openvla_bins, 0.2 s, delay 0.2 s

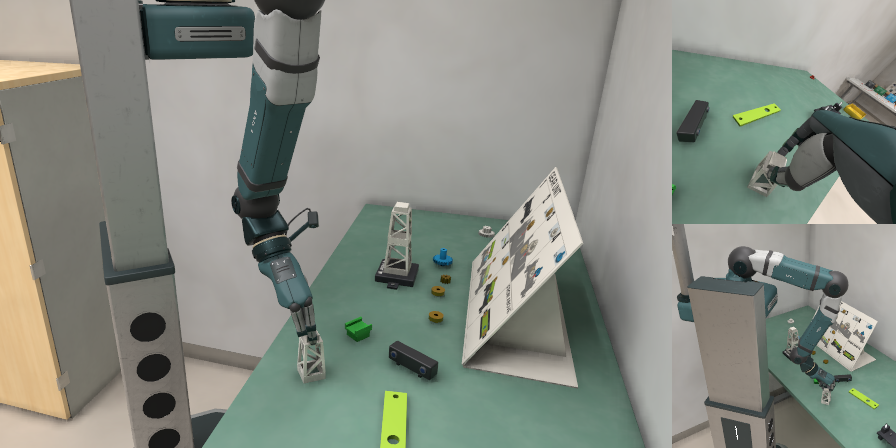R -44 179 879, 24 87 44, 25 38 -89, 9, tips 15 30 124, 15 63 125, 7 44 70. Base. Camera 1355, 2 -92 -39

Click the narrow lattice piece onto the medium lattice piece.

127 128 128 129 145 123 0 128 128 128 128 128 128 128 128 128 128 128 128
